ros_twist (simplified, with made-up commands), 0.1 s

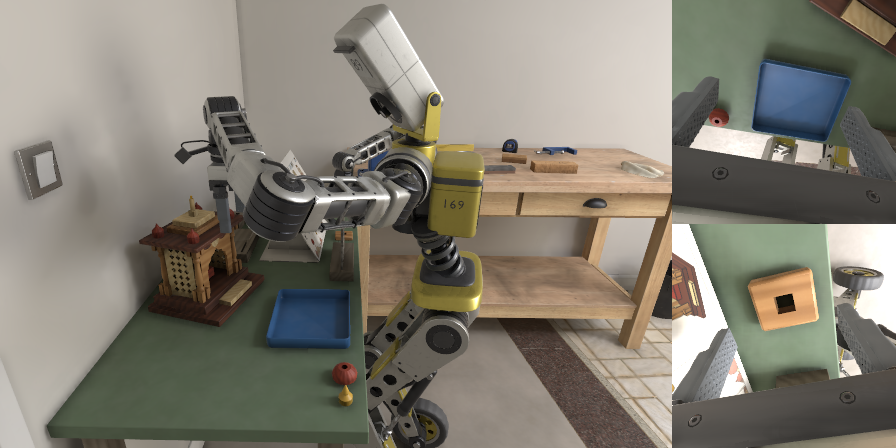R 295 -312 70, 0 0 -100, -96 -27 0, 84. L 370 290 307, 0 0 -100, 22 -97 0, 102. Base. Camera -61 1015 633, 26 -89 -39, -96 -28 0

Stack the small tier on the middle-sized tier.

right_twist: {linear: {x: -0.008, y: -0.006, z: -0.070}, angular: {x: 0.00, y: 0.00, z: 0.00}}
right_gripper: {position: 0.084}
left_twist: {linear: {x: 0.000, y: 0.000, z: 0.000}, angular: {x: 0.00, y: 0.00, z: 0.00}}
left_gripper: {position: 0.102}
cmd_vel: {linear: {x: 0.000, y: 0.000}, angular: {z: 0.00}}
